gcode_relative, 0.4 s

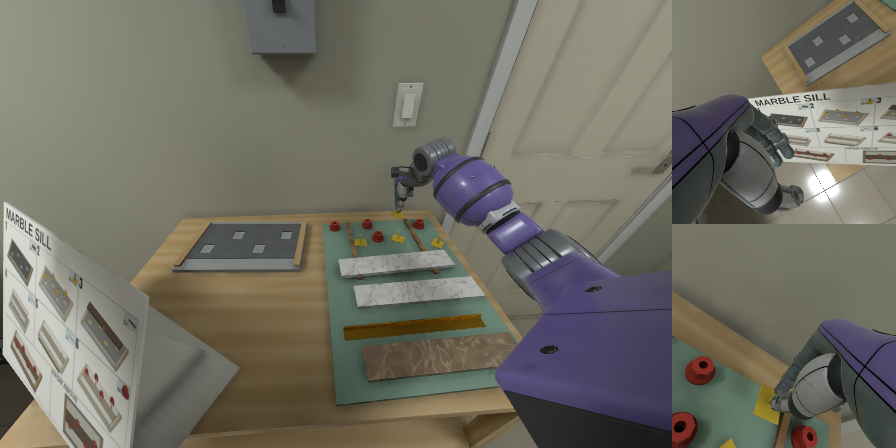R 565 -541 93, 0 1 -100, 86 -50 0, 0, tips 15 42 124, 16 54 125, 6 45 63, -10 42 56. L 559 292 423, -37 21 -91, -79 44 42, 30, tips 15 -24 125, 23 -69 125, 6 -69 125, -10 -40 66. Base. Head -33 36. Camera 171 -49 467, 67 -44 -59, -55 -83 0

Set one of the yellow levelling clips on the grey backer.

T1 G91 G1 X30.9 Y90.5 Z3.3 A-0.1 B-1.8 C-2.0 S0.0
T2 G91 G1 X0.0 Y0.0 Z0.0 A0.0 B0.0 C0.0 S29.7
